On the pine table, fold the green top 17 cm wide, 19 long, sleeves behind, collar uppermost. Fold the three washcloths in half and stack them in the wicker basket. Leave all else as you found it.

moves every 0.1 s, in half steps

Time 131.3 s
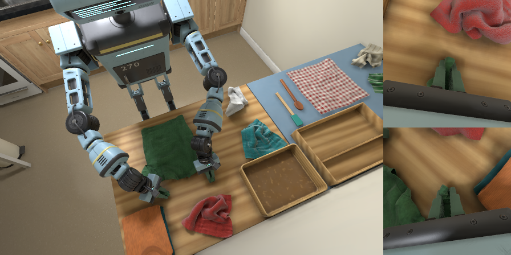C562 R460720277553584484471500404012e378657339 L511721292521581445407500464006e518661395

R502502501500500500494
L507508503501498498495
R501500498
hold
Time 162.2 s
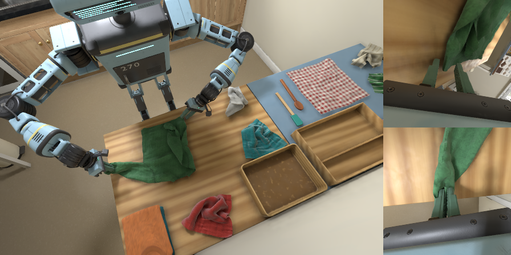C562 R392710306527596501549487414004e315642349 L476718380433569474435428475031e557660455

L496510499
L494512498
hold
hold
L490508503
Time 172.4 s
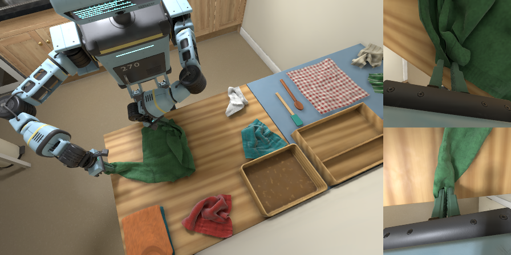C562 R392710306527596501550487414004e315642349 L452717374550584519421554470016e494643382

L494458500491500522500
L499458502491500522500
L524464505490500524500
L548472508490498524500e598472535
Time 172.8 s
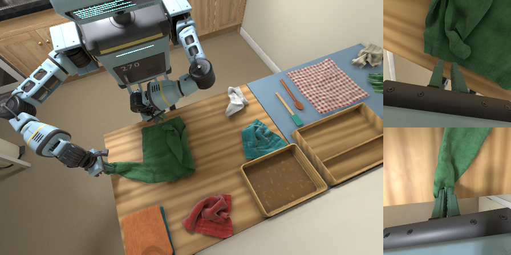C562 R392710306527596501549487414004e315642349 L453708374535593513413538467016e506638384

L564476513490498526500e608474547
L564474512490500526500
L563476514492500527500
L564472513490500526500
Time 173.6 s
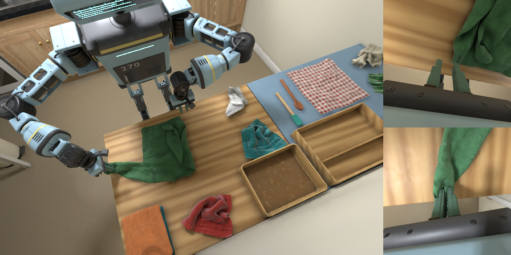C562 R392710306527596501550487414004e315642349 L479698379500600499407500464022e548633417

L574500510496500511500e548496586
L574500510496500511506
L574500510496500509500
L575500511496498509506
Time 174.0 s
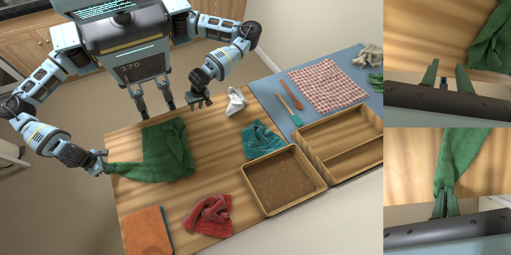C562 R392710306527596501549487414004e315642349 L494698381491600497407491464034e558633436

L575500512496500511500
L569500510496500509500
L543500506498500506500
L514500501
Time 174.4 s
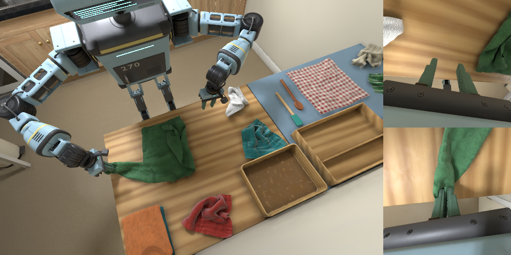C562 R392710306527596501550487414004e315642349 L510698384484598493408482465040e562634451

hold
hold
hold
hold
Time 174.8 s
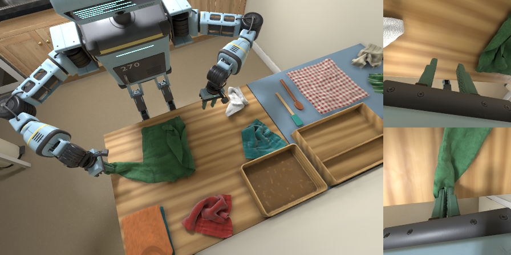C562 R392710306527596501549487414004e315642349 L510698384484598494408482465040e562634451

R513474505502504501500 L507500505
R525450508502510501500 L511498511
R532438511502512501500 L514498514
R530438512504512501500e516474487 L515498512
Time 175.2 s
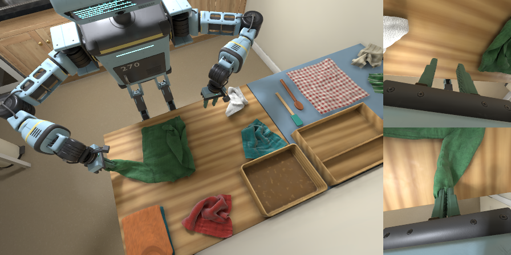C562 R397702308527596501545488411004e316639347 L512698385484598493408482465040e562634454

R530438510504512500500 L515498512
R530440510504512500500 L515498512
R537448515 L515498512
R543454515 L513498511
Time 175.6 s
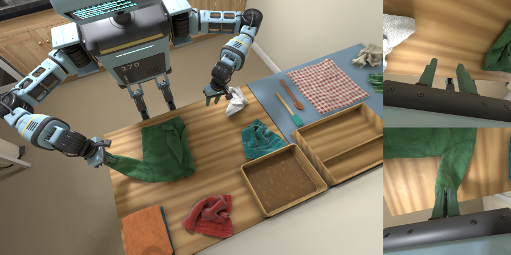C562 R405688311527596502538491408004e320634345 L515697388484598493408482465040e562634458

R547458517 L515498512
R545458516 L515498512
R545460518 L515498512
R546460518e536476484 L513500511
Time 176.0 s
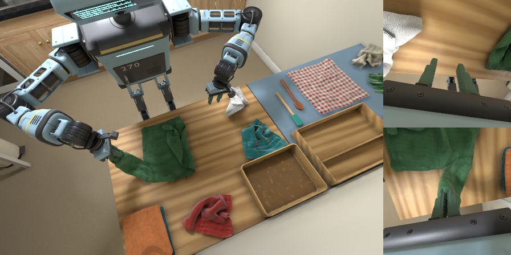C562 R413680314527596502538491408004e326631341 L518697390484598493408482465040e563634462

R552468521 L508500507
R558476521
R559482524
R560478522
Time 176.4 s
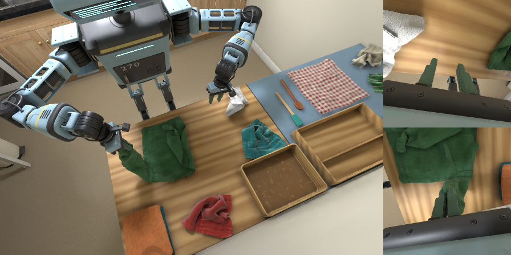C562 R427674319527596502538491408004e336628338 L519697391484598494408483465040e563633463

R559478524
R559480524e555482487
R561490524e554484489
R564502523
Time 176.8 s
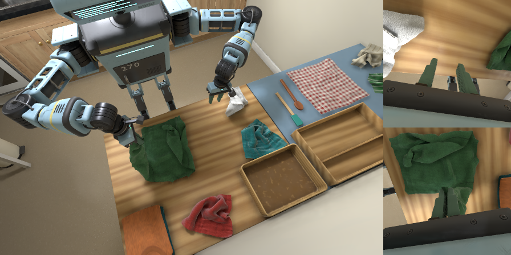C562 R440671325527596502538491408004e347625335 L519697391484598494408483465040e563633463

R564506523
R563506525
R563506525
R561508524
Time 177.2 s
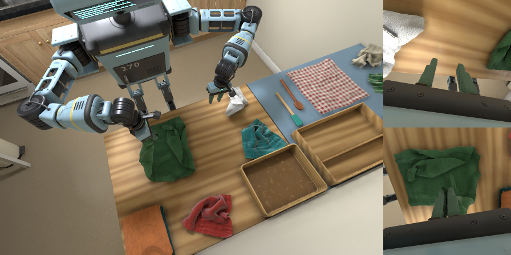C562 R454672330527596502538491408004e360625333 L519697391484598494408483465040e563633463

R559516524e558500501
R558524521
R556528520
R554530521
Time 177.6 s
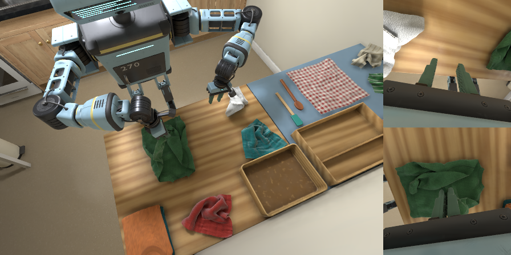C562 R466677335527596502538491408004e372627334 L519697391484598494408483465040e563633463

R556528522
R556528522
R550534520
R543542517e543514511
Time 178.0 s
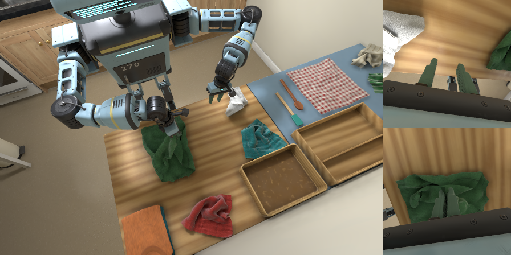C562 R476683339527596502538491408004e384631336 L519697391484598494408483465040e563633463

R539544516
R539544516
R541544516
R541544516
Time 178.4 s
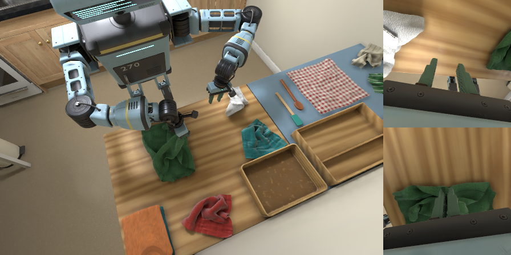C562 R486694343527596502538491408004e393635339 L519697391484598494408483465040e563634463

R536536517
R532528513498500499500
R528526511
R527524513
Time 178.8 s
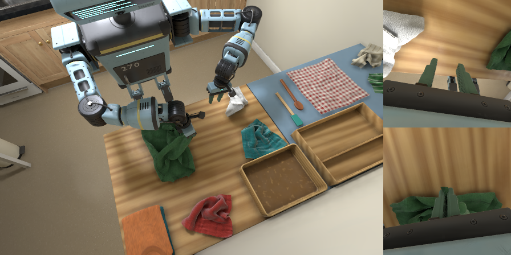C562 R492700345527596502538491408004e400639343 L519697391484598494408483465040e563634463

R518514509
hold
R500500500
hold
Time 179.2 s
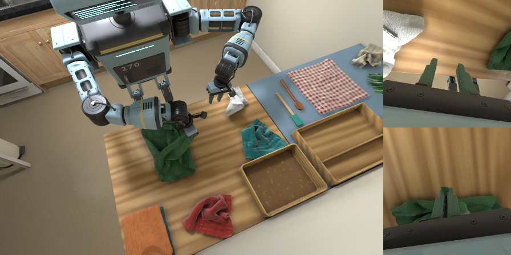C562 R494702346527596501538491408004e402641344 L519697391484598494408483465040e563634463

hold
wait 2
R511502504
R524506510
R532508513
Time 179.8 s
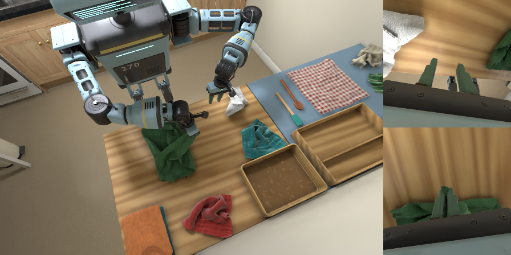C562 R497702347527596502538491408004e405641346 L519697391484598494408483465040e563634463

R530508512
R529506509
R530506510e532498523
R530508512
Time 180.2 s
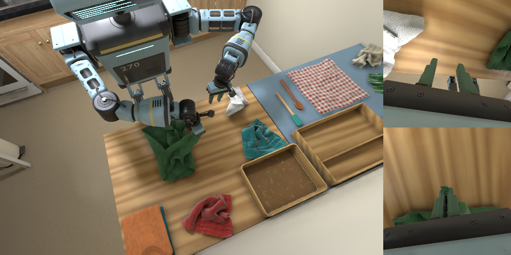C562 R503704350527596502538491408004e411642350 L519697391484598494408483465040e563633463

R528508511
R516506509
R506500502
hold
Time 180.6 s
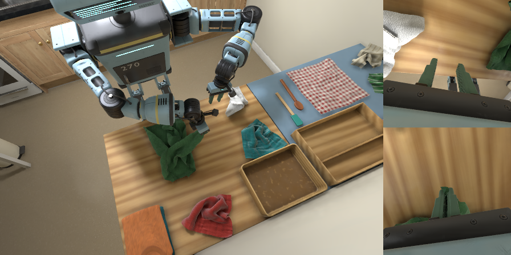C562 R507705351527596502538491408004e415643353 L519697391484598494408483465040e563633463

hold
hold
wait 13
R507502503
R509500504
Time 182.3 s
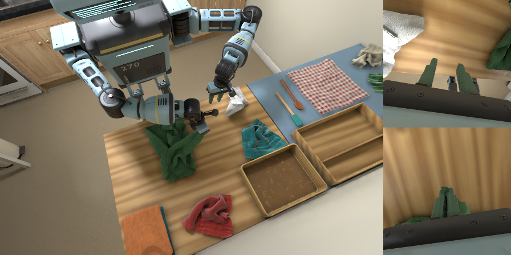C562 R507705351527596501538491408004e416643354 L519697391484598494408483465040e563633463

R491484494499500502500
R465466480499502504500
R451456472499502504500
R450456474499500504500
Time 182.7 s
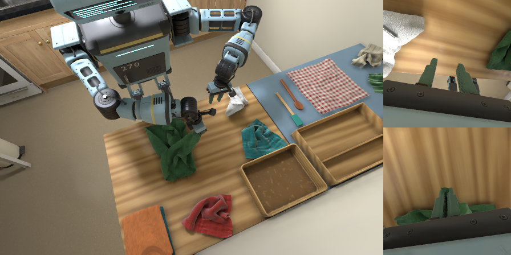C562 R502699348525597500537491408004e411639349 L519697391484598493408482465040e563633463

R452456474498500506500
R452458474500498506500e461466474
R449468476500498504500
R445478476500496504500
